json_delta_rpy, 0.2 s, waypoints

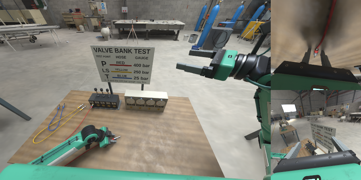R 462 -167 565, 62 78 -13, 79 -61 8, 110. L 359 169 17, 20 -44 -87, 90 43 -1, 34. Base. Camera 136 4 705, 73 4 -68, 5 -100 0

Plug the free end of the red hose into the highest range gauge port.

{"right": {"position": {"x": 0.2, "y": -0.5, "z": -0.2}}, "left": {"position": {"x": 0.3, "y": 0.2, "z": 0.4}, "rotation": {"roll": 0.0, "pitch": -0.4, "yaw": 0.0}, "grip": 0.00}, "base": {"forward": 0.3, "left": 0.0, "turn_left": 0.0}}
